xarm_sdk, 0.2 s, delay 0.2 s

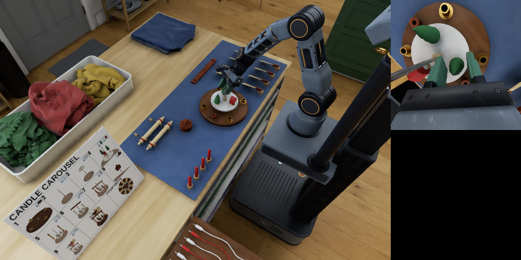R 468 14 107, 26 44 -86, 86 -50 1, 40. Base. Camera 66 910 1083, 32 -50 -81, -84 -54 0
arm.set_servo_cartesian([467.9, 14.2, 107.1, 179.6, -30.8, 60.0])
arm.set_gripper_position(359)
base.move(0.0, 0.0, 0.0)

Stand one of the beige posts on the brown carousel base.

arm.set_servo_cartesian([463.9, 6.8, 120.6, 179.6, -30.8, 60.0])
base.move(0.1, 0.0, 0.0)
